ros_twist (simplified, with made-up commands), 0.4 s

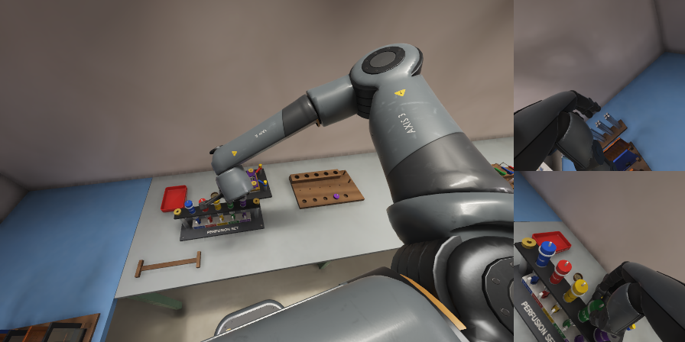R 491 -28 190, 0 -3 -100, 99 12 -1, 16, tips 16 32 123, 25 63 124, 6 66 124, -13 42 57. L 346 602 356, 0 1 -100, -23 -97 -1, 96, tips 17 13 122, 29 -106 123, 6 -107 125, -18 -107 121. Base. Head -17 48. Camera 125 -23 720, 64 -20 -74, -30 -95 0

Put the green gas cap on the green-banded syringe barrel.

right_twist: {linear: {x: -0.001, y: -0.001, z: -0.039}, angular: {x: 0.00, y: 0.00, z: 0.00}}
right_gripper: {position: 0.001}
right_thumb: {thumb_x: 0.000, thumb_y: 0.000, thumb_z: 0.000}
right_index: {index_x: 0.000, index_y: 0.000, index_z: 0.000}
right_middle: {middle_x: 0.000, middle_y: 0.000, middle_z: 0.000}
right_ring: {ring_x: 0.000, ring_y: 0.000, ring_z: 0.000}
left_twist: {linear: {x: 0.000, y: 0.000, z: 0.000}, angular: {x: 0.00, y: 0.00, z: 0.00}}
left_gripper: {position: 0.096}
left_thumb: {thumb_x: 0.000, thumb_y: 0.000, thumb_z: 0.000}
left_index: {index_x: 0.000, index_y: 0.000, index_z: 0.000}
left_middle: {middle_x: 0.000, middle_y: 0.000, middle_z: 0.000}
left_ring: {ring_x: 0.000, ring_y: 0.000, ring_z: 0.000}
cmd_vel: {linear: {x: 0.000, y: 0.000}, angular: {z: 0.000}}
head: {pan: 0.00, tilt: 0.00}
